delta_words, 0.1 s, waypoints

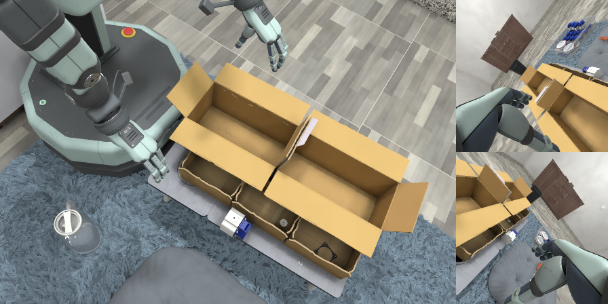R -108 686 329, 0 100 0, 82 0 -57, 81, tips 13 -10 103, 18 89 104, 3 90 105, -11 90 102. L 122 588 546, 0 100 0, -82 0 57, 81, tips 13 10 103, 18 -89 104, 3 -89 105, -11 -90 102. Camera 1175, 9 89 46, 100 -10 0

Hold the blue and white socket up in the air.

R down 32 tipaway 0 L right 0 tipaway 0
